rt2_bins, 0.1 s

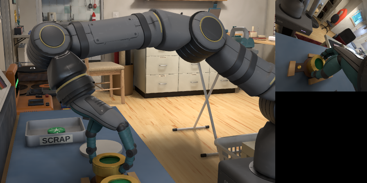R 489 78 62, 0 0 -100, -75 66 0, 49, tips 12 8 105, 18 70 105, 3 69 105. Camera 585 606 306, -26 -94 -23, -96 26 1

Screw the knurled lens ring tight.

0 128 128 128 128 128 87 148 128 123 130 128 131 129 128 130 128
